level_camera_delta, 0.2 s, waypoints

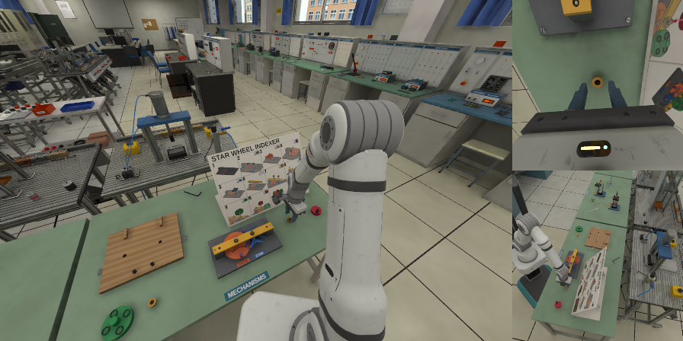R 158 667 459, 0 100 0, -43 0 90, 39. Base. Camera 715, 0 65 76, 100 0 0

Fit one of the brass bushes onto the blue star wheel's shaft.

R501505501500500500500 B500500500
